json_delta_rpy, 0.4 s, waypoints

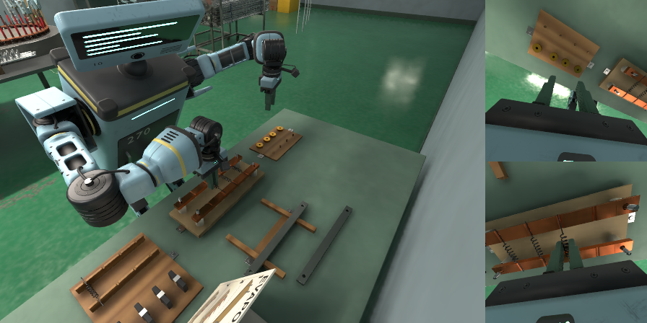R 421 -8 71, 0 0 -100, -1 -100 0, 11. L 384 375 185, 0 0 -100, 25 -97 0, 40. Base. Camera 879 -412 674, -48 59 -65, 78 62 -2

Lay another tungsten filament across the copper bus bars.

{"right": {"position": {"x": 0.0, "y": 0.6, "z": -5.6}, "rotation": {"roll": 0.2, "pitch": -0.1, "yaw": 0.1}, "grip": 0.09}, "left": {"position": {"x": -0.1, "y": -0.1, "z": -0.2}}}
